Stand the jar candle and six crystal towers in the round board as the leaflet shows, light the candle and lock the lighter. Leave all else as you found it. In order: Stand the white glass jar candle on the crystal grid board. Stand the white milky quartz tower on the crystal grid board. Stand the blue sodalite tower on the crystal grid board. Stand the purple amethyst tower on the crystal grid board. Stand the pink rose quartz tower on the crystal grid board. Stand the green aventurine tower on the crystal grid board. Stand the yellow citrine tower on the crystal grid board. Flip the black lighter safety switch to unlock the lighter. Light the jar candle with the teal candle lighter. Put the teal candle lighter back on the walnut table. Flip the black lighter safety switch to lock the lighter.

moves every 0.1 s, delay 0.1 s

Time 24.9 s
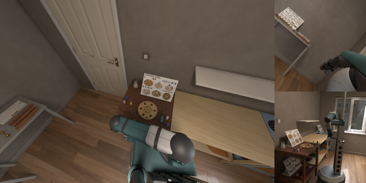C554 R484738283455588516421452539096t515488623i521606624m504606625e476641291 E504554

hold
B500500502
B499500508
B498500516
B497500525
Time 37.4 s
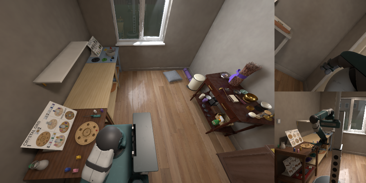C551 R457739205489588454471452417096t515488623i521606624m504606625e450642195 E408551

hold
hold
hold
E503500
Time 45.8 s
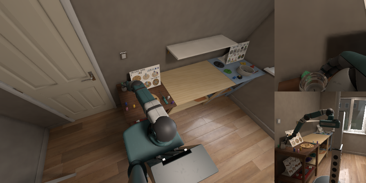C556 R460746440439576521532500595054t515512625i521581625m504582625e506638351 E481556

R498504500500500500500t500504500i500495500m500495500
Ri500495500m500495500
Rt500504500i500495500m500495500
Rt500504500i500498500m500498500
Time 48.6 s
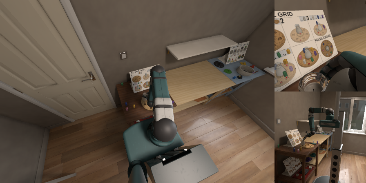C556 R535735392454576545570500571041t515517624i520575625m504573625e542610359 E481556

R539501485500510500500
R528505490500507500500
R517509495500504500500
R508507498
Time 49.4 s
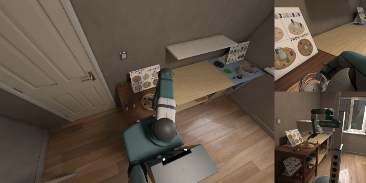C556 R548738388460576550578500563041t515517624i520575625m504573625e552613358 E481556

hold
Rt501520496
hold
hold
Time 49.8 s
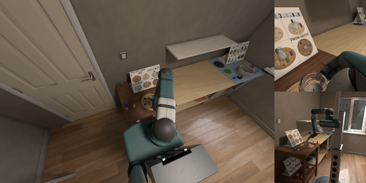C556 R548738387460577550578500563041t514517624i520575625m504573625e552613358 E481556

R501499499498499499500
R502500499495498498500
R502502499
R501504500
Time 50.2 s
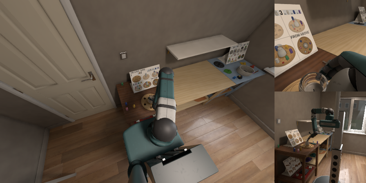C556 R549739387460579546577501564041t514518624i520575625m504573625e553612358 E481556

R500505500
R500504500
R500503499
R500502499t504520496
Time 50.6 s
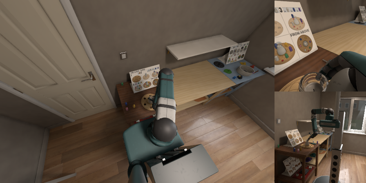C556 R549741387460579546577501564041t514518624i520575625m504573625e553614358 E481556

hold
hold
hold
Rt500510498i500493499m500498499
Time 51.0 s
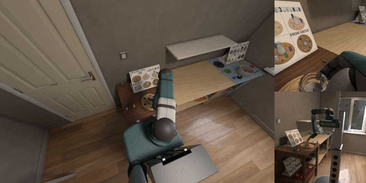C556 R549741387461579546577501564041t516518624i520575625m504573625e553614358 E481556

Rt499500500i500499500m500499500
R500500500t500498500i500502500m500502500
R500499499t500496500i500504500m500504500
R500499499t500490500i500510500m500512500
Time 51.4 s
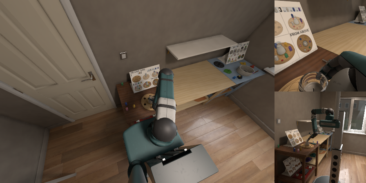C556 R549741387461579546577501564047t516515624i521578625m504576625e553614358 E481556

R501497499500500500500t500481500i500521500m500521500
R504489496500501500500t500484500i500516500m500517500
R509480491500503500500t500491500i500508500
R517471489500505500500
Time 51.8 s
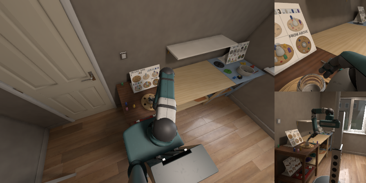C556 R551736385462580547578501562083t516498624i521596625m504595625e555609358 E481556

R524467489500507500500
R529473494500508500500
R529484500500507500500
R519493502500505500500
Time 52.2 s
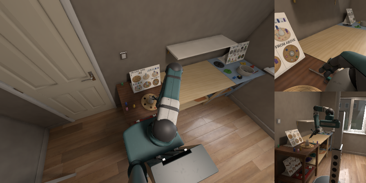C556 R563725383467579551584501553083t515498625i521596626m504596625e563598354 E481556

hold
hold
hold
Rm500499500
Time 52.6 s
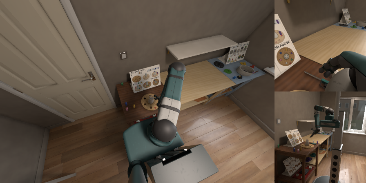C556 R565724383467579551585501552083t515498625i521596626m504596625e564597353 E481556

Rt500498500i499503500m500488499
Rt500494499i497506499m501461483
Rt500492499i496508498m502454464
Rt500492498i496506498m502465453
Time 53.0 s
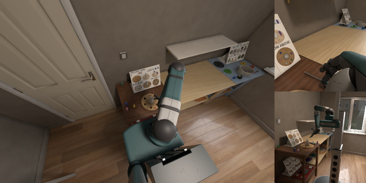C556 R565724383468579551585501552073t515492624i518602625m504558608e564597353 E481556

hold
Rm501496485
Rt500499500m500499496
hold
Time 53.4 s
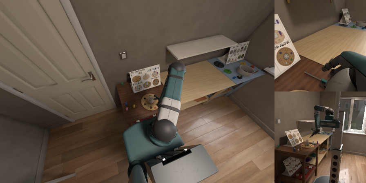C556 R565724383467579551585501552072t515487623i515605624m506544575e564598353 E481556

hold
hold
hold
R509502505497497496500t500504501i500495501
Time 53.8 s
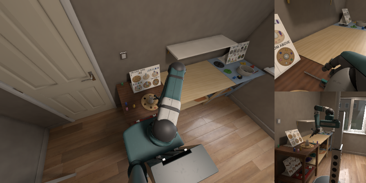C556 R565724383467579551585501552072t515487623i515605624m506544575e564598353 E481556

R518506510493495491500t500512502i500482502
R524508513491493489500
R527509514491492488500t500513500i500486500
R528509514491491488500t500510500i500488500
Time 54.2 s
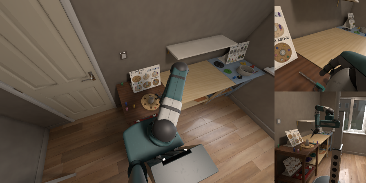C556 R574728388475589539579495561050t516500625i516587625m506544575e568596351 E481556

R528509514490490489500t500510500i500488500
R528509514490490489500t500511500i500488500
R528509514490490489500t500510500i500495500
R528510514490489490500t500509500i500496500
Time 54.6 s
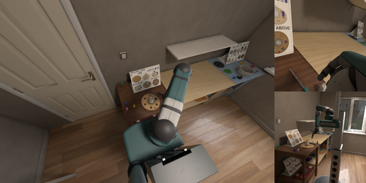C556 R586733393486597522568493573030t516513625i516574625m506544574e573597350 E481556

R528510514490489490500t500499500i500499500
R527510513491489491500t500502499i500493499m500500499
R527509513491489491500t500504500i500499500m501500500
R526510513491488492500
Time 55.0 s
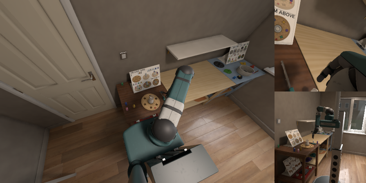C556 R599737399498600506553496584025t516517624i516570625m506544574e576601349 E481556

R523511512492489493500t500502500i499500500
R516517507495493495500t500508499i500492499m500500498
R509520503498496497500t500502500i500501500m499500500
R504514501
